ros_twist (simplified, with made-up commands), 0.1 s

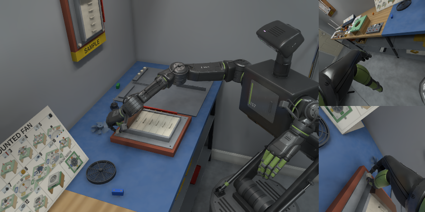R 674 -313 861, -17 -25 -95, 77 -64 3, 5, tips 16 32 124, 16 60 125, 7 45 62, -10 43 55, -22 42 51. L 322 301 1000, 0 0 -100, -100 0 0, 96, tips 15 12 123, 21 -106 124, 4 -106 125, -13 -107 122, -28 -104 102. Base. Camera 976 776 1744, -36 -74 -56, -89 46 -3

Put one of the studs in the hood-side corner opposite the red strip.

right_twist: {linear: {x: -0.002, y: -0.012, z: -0.005}, angular: {x: 0.00, y: 0.00, z: 0.00}}
right_gripper: {position: 0.000}
right_thumb: {thumb_x: 0.000, thumb_y: 0.000, thumb_z: 0.000}
right_index: {index_x: 0.000, index_y: 0.000, index_z: 0.000}
right_middle: {middle_x: 0.000, middle_y: 0.000, middle_z: 0.000}
right_ring: {ring_x: 0.000, ring_y: 0.000, ring_z: 0.000}
right_little: {little_x: 0.000, little_y: 0.000, little_z: 0.000}
left_twist: {linear: {x: 0.000, y: 0.000, z: 0.000}, angular: {x: 0.00, y: 0.00, z: 0.00}}
left_gripper: {position: 0.096}
left_thumb: {thumb_x: 0.000, thumb_y: 0.000, thumb_z: 0.000}
left_index: {index_x: 0.000, index_y: 0.000, index_z: 0.000}
left_middle: {middle_x: 0.000, middle_y: 0.000, middle_z: 0.000}
left_ring: {ring_x: 0.000, ring_y: 0.000, ring_z: 0.000}
left_little: {little_x: 0.000, little_y: 0.000, little_z: 0.000}
cmd_vel: {linear: {x: 0.000, y: 0.000}, angular: {z: 0.00}}
